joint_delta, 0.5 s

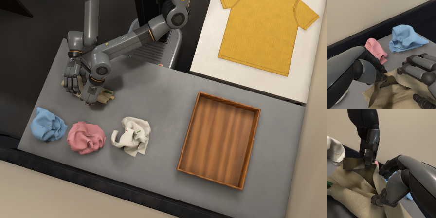R joints -6 -1 -14 76 -8 7 19, 584 -127 65, 61 29 -74, 77 1 64, 57, tips 17 10 123, 27 84 124, 6 84 124, -16 84 121. L joints 32 8 -52 67 4 -47 70, 620 -68 96, 1 -31 -95, -100 -1 -1, 0, tips 17 -40 125, 24 -54 126, 6 -52 127, -13 -47 121. Torso joints 820. Base. Camera 783 347 1165, -19 -6 -98, -30 95 0

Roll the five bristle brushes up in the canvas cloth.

R533516505477513496510501t500500500i500500500r500500500 L500500500501500500500500t502479492i499513495m500509496r500499500 B500500500
